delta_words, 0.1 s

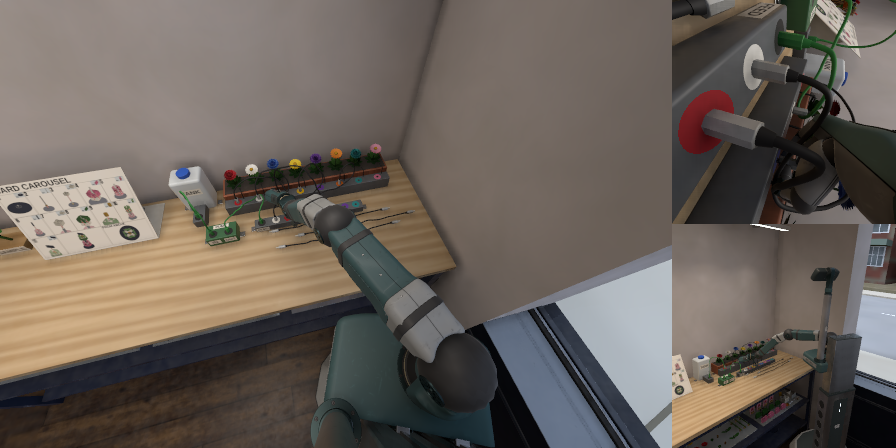R -246 827 705, 9 54 84, -99 -7 15, 0, tips 13 36 105, 18 57 108, 6 45 63. Base. Head 10 57. Camera 894, 0 84 54, 100 0 0

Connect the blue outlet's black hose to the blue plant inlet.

R right 2 down 14 near 1 tipright 1 open 1t507518490i505481488m500499501 B500500500
